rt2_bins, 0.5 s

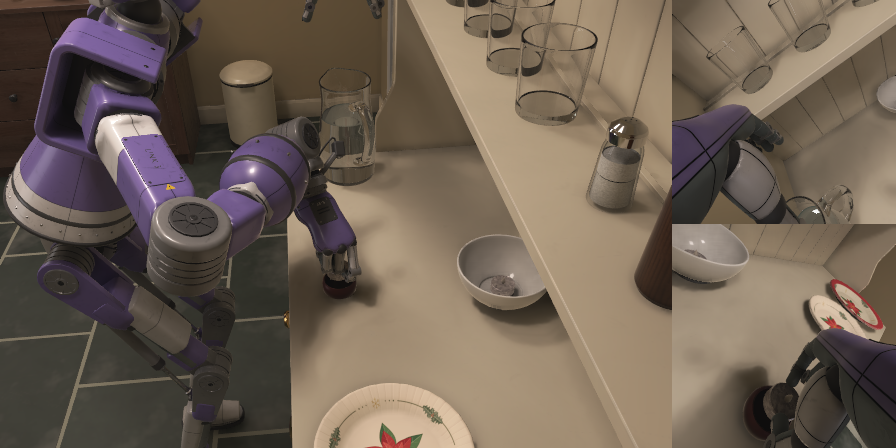R 379 -301 42, 0 0 -100, 43 -90 0, 20, tips 17 23 106, 17 70 108, 6 45 62, -10 43 56. L 420 -16 365, 0 0 -100, -100 0 0, 96, tips 15 12 123, 21 -106 124, 4 -106 125, -13 -107 122. Camera 346 -1070 743, 3 79 -62, 100 -7 -4

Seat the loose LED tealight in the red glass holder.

0 127 127 112 128 128 128 242 128 128 128 128 128 128 128 128 128 128 128 128 128 128 128 128 128 128 0 128 128 128 128 128 128 128 128 128 128 128 128
